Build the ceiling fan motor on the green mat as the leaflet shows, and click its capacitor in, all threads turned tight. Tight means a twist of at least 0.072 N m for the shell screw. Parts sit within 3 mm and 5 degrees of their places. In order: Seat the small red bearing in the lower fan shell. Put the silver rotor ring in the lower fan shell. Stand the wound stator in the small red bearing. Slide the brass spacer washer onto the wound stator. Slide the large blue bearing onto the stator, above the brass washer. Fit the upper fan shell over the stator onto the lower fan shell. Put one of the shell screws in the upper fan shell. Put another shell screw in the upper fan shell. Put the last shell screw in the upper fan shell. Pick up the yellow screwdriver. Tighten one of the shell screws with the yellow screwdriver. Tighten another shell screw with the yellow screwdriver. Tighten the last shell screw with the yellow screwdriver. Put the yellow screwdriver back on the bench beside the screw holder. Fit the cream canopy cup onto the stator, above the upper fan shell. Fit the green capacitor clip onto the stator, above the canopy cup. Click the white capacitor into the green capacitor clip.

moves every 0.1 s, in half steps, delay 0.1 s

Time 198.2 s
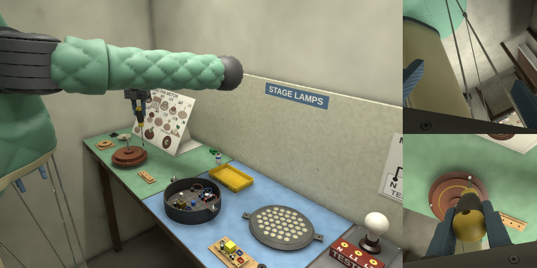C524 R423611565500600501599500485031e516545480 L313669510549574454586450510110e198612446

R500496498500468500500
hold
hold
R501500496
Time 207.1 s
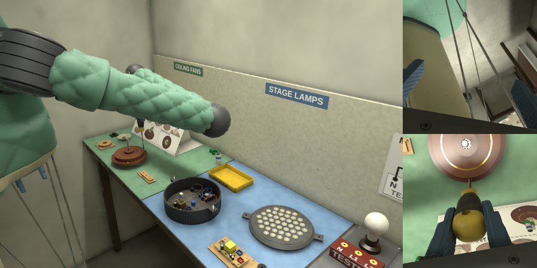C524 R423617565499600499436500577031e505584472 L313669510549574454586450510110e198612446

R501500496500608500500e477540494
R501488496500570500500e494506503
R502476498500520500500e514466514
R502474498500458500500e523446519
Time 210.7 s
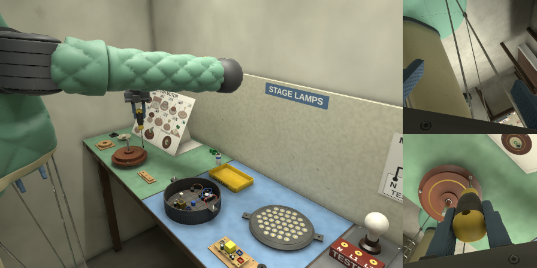C524 R422615564500600501600500510031e516547480 L313669510549574454586450510110e198612446

R502508498500546500500
R499502496500588500500e496518501
R499502496500612500500
R500502498500616502500
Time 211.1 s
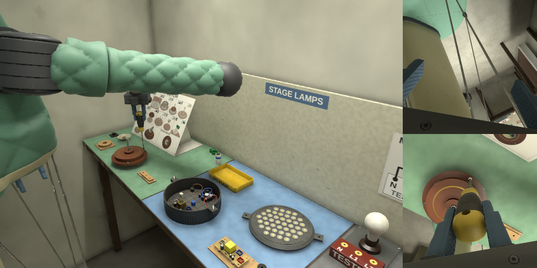C524 R422617565501600502597500478031e515550479 L313669509549574454586450510110e198612446

R502502498500618502500
R502502498500618502500
R502502498500618502500e491534497
R500502498500614502500
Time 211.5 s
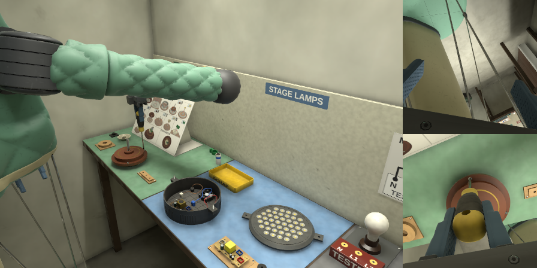C524 R422617565501600501548500412031e514557479 L313669509549574454586450510110e198612446

R500502498500616502500
R499502496500616500500
R502502498500618502500e489534496
R502502498500616502500
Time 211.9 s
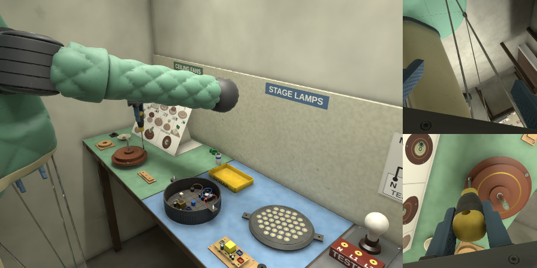C524 R422617565502600500467500406031e512563478 L313669509549574454586450510110e198612446

R502502498500618502500
R499502496502618500500
R499502496500616500500
R502502498500616500500
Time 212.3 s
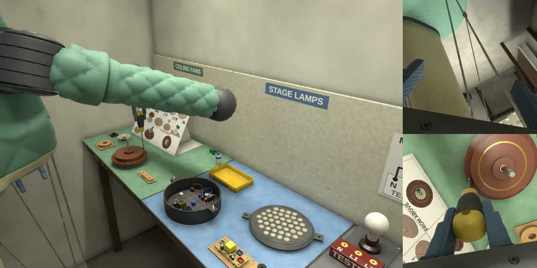C524 R422617565501600499408500461031e510571476 L313669509549574454586450510110e198612446

R502502498500618502500e486540490
R501502496502614502500
R501502496502618500500
R502502498500616500500
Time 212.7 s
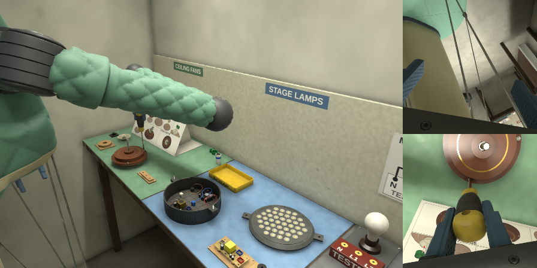C524 R422617565500600499410500543031e508579474 L313669510549574454586450510110e198612446

R502502498500618502500e476548492
R501502496500618500500
R501500496500610500500e478542491
R501488496500574500500e494508501
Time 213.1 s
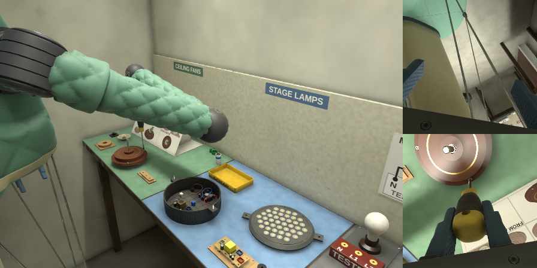C524 R422617565499600500471500596031e503589471 L313669510549574454586450510110e198612446

R501476496500520500500e514466512
R502474498500460500500e523446517
R500484498500412500500e521448517
R500490498500390500500e518454513
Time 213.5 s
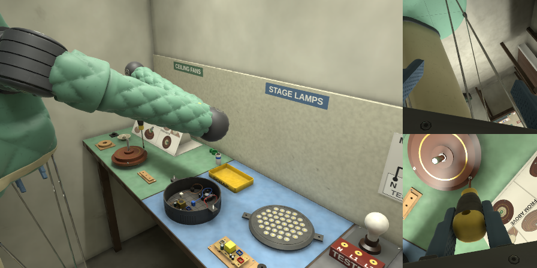C524 R423614565499600500491500600031e505585472 L313669510549574454586450510110e198612446

R500490498500386500500e516456514
R502490498500384500500e514456514
R499492496500384500500e512460512
R501490496500386500500e510462513
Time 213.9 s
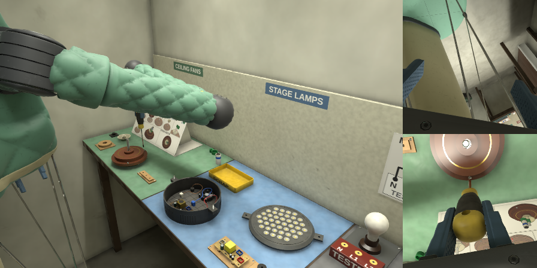C524 R422613565499600500420500561031e509575475 L313669510549574454586450510110e198612446

R502490498500384500500e510460513
R499492496500384500500
R499494496500384500500
R499496496500384500500
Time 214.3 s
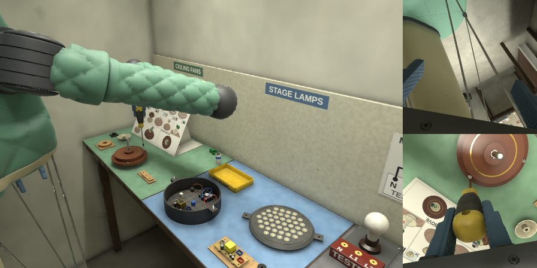C524 R422611565500600499402500483031e511567477 L313669509549574454586450510110e198612446

R502498498500384500500
R500496498500384500500e506464511
R501496496500384500500
R501496496502386500500
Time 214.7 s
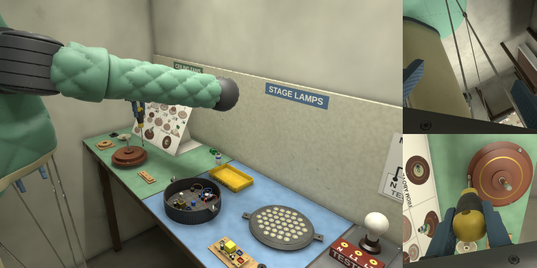C524 R422612565501600499448500415031e513560478 L313669509549574454586450510110e198612446

R501498496502384500500
R500496498500386500500e502472510
R502496498500388500500
R502496498500384500500
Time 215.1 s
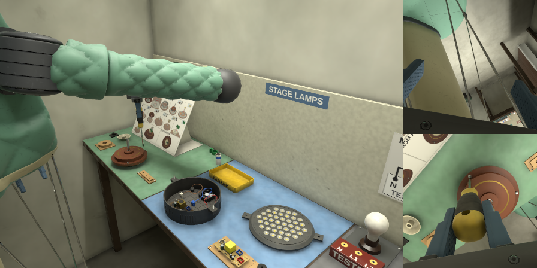C524 R422611564501600500528500404031e514554479 L313669509549574454586450510110e198612446

R501496496502384500500e503472506
R501496496502384500500
R501496496502384500500
R501498496500388500500
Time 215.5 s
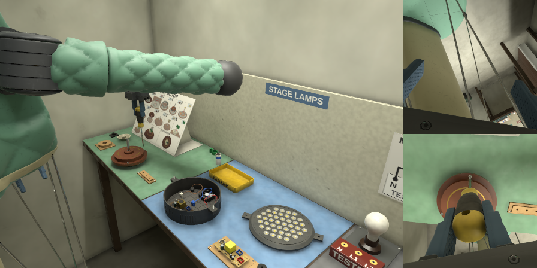C524 R422611565500600502590500457031e516548479 L313669510549574454586450510110e198612446

R500496498500428500500
R500496498500472500500
hold
hold
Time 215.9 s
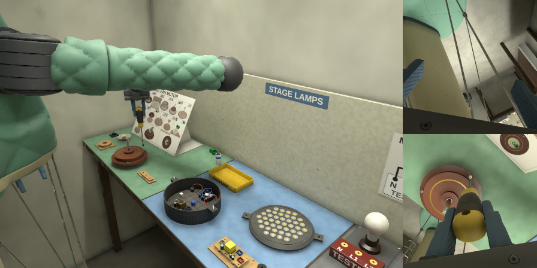C524 R422611565500600502600500509031e516546480 L313669509549574454586450510110e198612446

R501502496500500500500
R501506496
R502514498
R502520498498500500500
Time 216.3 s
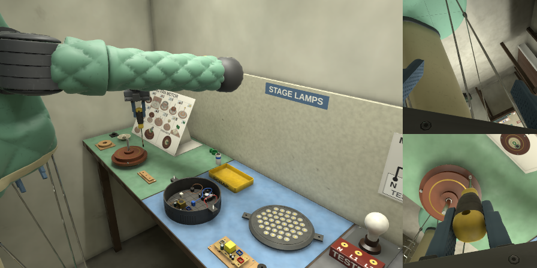C524 R422613564500600501600500510031e516546480 L313669509549574454586450510110e198612446

R502522498e495504507
R500516500500508500500e497504505
R500508498502546500500
R500508498502588500500
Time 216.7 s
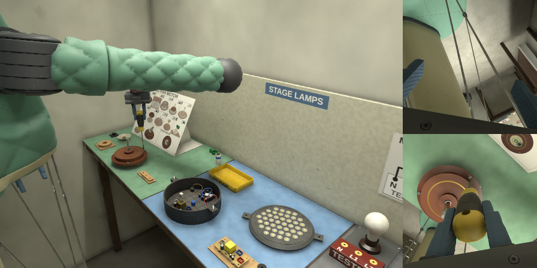C524 R422616565500600500600500504031e515547480 L313669509549574454586450510110e198612446

R502508498502608500500
R502508500502614502500
R502508498502614502500e495536493
R502508498502616500500e495532495
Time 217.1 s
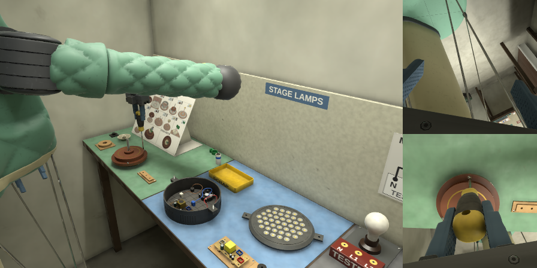C524 R422616565500600500574500433031e514553479 L313669509549574454586450510110e198612446

R502508498502614500500e493534495
R502508498502616500500e491536495
R500506498502614500500
R499504496500614502500
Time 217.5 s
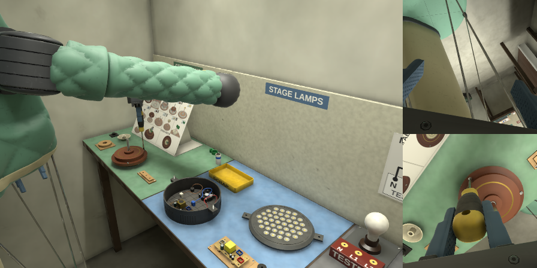C524 R423617565501600500501500400031e514558478 L313669510549574454586450510110e198612446

R500504498502612502500
R500504498502614502500
R500504498502616502500e489538494
R502504498502616502500
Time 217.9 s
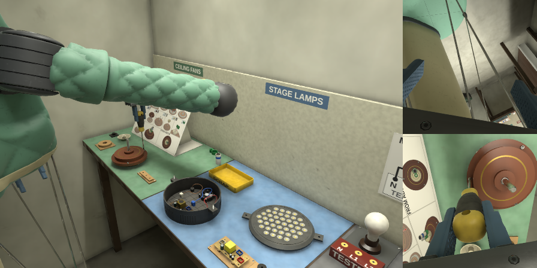C524 R422617565501600499427500432031e512566477 L313669509549574454586450510110e198612446

R502502498502612502500
R500502498502612500500
R500502498502614500500e485540492
R502502498502616500500
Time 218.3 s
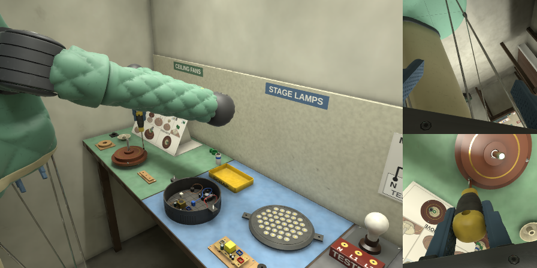C524 R422617565501600499400501506031e509574475 L313669509549574454586450510110e198612446

R504502497502616502500
R502502498502612500500
R502502498502614500500e480544491
R502502498502614500500
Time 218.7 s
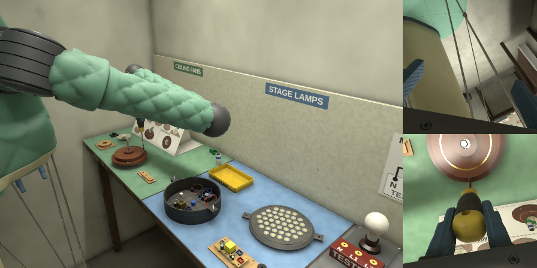C524 R422617565500600499438500578031e506583473 L313669509549574454586450510110e198612446

R502502498502614500500
R501502496502604500500
R502502498502568500500e485528494
hold
